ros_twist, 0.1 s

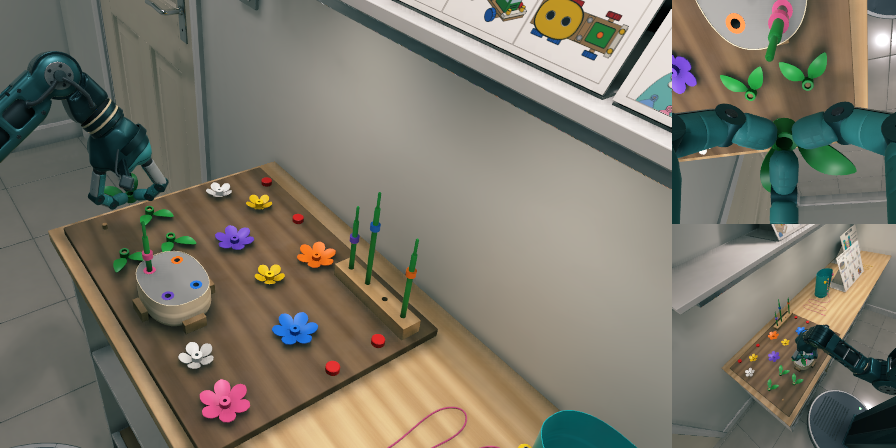R 374 32 1005, 11 16 -98, -72 69 3, 13, tips 0 -14 136, 13 7 136, -13 7 135. Base. Camera 119 -850 1634, 49 62 -61, 82 -58 7

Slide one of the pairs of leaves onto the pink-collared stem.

twist: {linear: {x: 0.009, y: -0.106, z: 0.042}, angular: {x: 0.01, y: 0.11, z: 1.24}}
gripper: {position: 0.000}
thumb: {thumb_x: 0.000, thumb_y: 0.000, thumb_z: 0.000}
index: {index_x: 0.000, index_y: 0.000, index_z: 0.000}
middle: {middle_x: 0.000, middle_y: 0.000, middle_z: 0.000}
cmd_vel: {linear: {x: 0.000, y: 0.000}, angular: {z: 0.00}}
